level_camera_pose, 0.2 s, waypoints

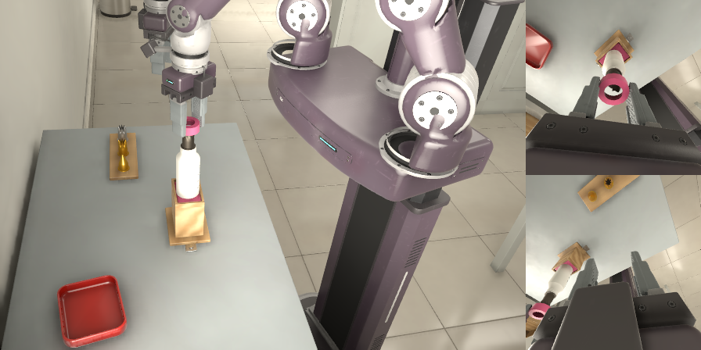R -176 503 1032, 1 100 0, 14 0 99, 54. L -91 522 815, 0 100 -1, 61 1 79, 42. Base. Camera 798, 6 61 79, 99 -10 0
R456626508501600500514500599054 L477630454500600499561501579042 B500500500

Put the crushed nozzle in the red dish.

R459626501501600500504500600054 L481625447500600499555501583032
